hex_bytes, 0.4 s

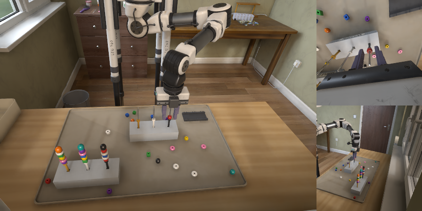R 67 483 529, 0 100 0, 99 0 11, 32. Base. Camera 1366, 3 63 77, 100 -5 0

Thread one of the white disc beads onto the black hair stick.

6B68097A3800800800AF1800800800
